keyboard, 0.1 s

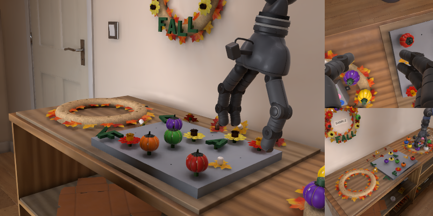R 167 191 644, -13 99 6, -41 -11 90, 94, tips 0 -64 177, 15 52 178, -15 52 178. Camera 372, 1 24 97, 100 -3 0

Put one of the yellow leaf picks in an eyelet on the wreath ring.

> a2 f2 w17 e3 j1 x19 thumb 0 3 0 index 0 -4 0 middle 0 -4 0
